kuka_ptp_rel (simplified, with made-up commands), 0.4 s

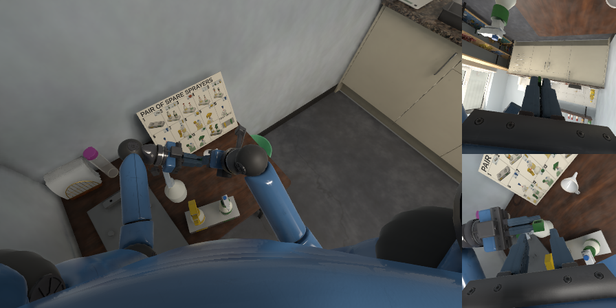R joints -30 -7 131 10 -87 -140, 414 24 353, 42 45 -79, 0 -87 -50, 36. L joints 7 3 96 61 -101 -84, 451 71 286, 0 -87 -50, 100 1 -3, 7. Torso joints 843. Base. Camera 94 -6 990, 47 -5 -88, -10 -100 0

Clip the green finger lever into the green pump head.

R: PTP_REL {A1 -0.43, A2 1.74, A3 -4.74, A4 -0.11, A5 1.91, A6 0.11}
R: GRIP(35.9)
L: PTP_REL {A1 0.06, A2 -0.01, A3 0.00, A4 0.02, A5 -0.04, A6 -0.03}
L: GRIP(0.4)
